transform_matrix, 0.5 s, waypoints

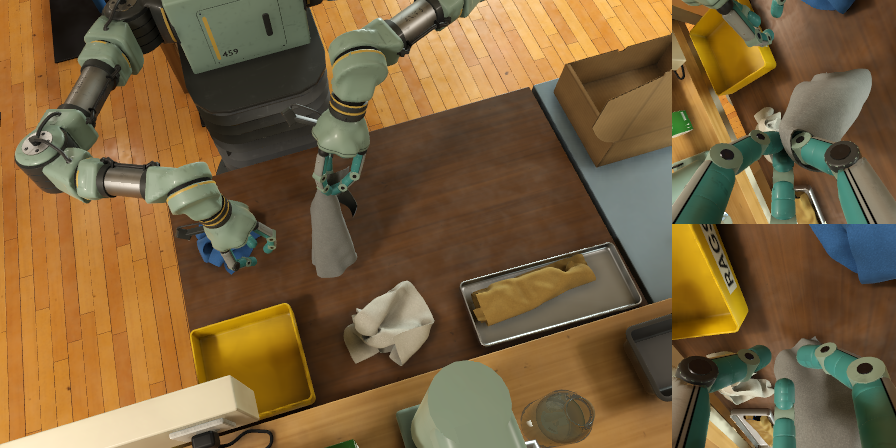R 554 -94 965, 13 23 -96, -76 65 5, 26, tips 0 -21 147, 18 10 147, -18 11 146. L 531 72 1092, 30 -35 -89, -95 -8 -29, 0, tips 0 7 148, 4 -6 147, -7 -5 148. Base. Camera 1003 17 1953, -42 5 -91, 27 96 -7
right matrix: -0.638 -0.759 0.131 0.554 -0.725 0.649 0.228 -0.094 -0.259 0.050 -0.965 0.965; gripper: 0.026; thumb: 0.000 -0.021 0.147; index: 0.018 0.010 0.147; middle: -0.018 0.011 0.146
left matrix: -0.028 -0.953 0.302 0.531 -0.935 -0.082 -0.346 0.072 0.354 -0.292 -0.888 1.092; gripper: 0.000; thumb: 0.000 0.007 0.148; index: 0.004 -0.006 0.147; middle: -0.007 -0.005 0.148
base: 0.000 0.000 0.000

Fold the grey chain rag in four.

right matrix: -0.686 -0.722 0.089 0.555 -0.708 0.690 0.150 -0.065 -0.169 0.040 -0.985 0.947; thumb: 0.000 -0.020 0.147; index: 0.018 0.011 0.147
left matrix: -0.028 -0.953 0.301 0.505 -0.935 -0.082 -0.346 0.097 0.354 -0.291 -0.889 1.069; gripper: 0.033; thumb: 0.000 -0.020 0.131; index: -0.024 0.013 0.122; middle: 0.024 0.013 0.122
